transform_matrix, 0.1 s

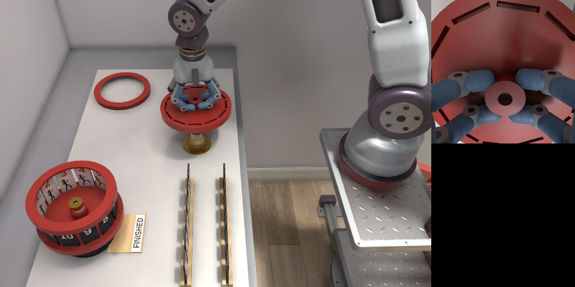R 708 -143 162, 0 0 -100, -99 -13 0, 18, tips 19 -15 130, 18 20 132, -18 12 129, -18 -9 131. Base. Camera 677 619 807, -2 -70 -72, -100 3 0
matrix: 0.134 -0.991 0.000 0.708 -0.991 -0.134 -0.002 -0.143 0.002 0.000 -1.000 0.162; gripper: 0.018; thumb: 0.019 -0.015 0.130; index: 0.018 0.020 0.132; middle: -0.018 0.012 0.129; ring: -0.018 -0.009 0.131
base: 0.000 0.000 0.000

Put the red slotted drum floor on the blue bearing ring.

matrix: 0.143 -0.990 0.003 0.708 -0.990 -0.143 -0.007 -0.143 0.007 -0.002 -1.000 0.161; gripper: 0.003; thumb: 0.018 -0.008 0.127; index: 0.018 0.004 0.123; middle: -0.018 0.004 0.125; ring: -0.018 0.004 0.124
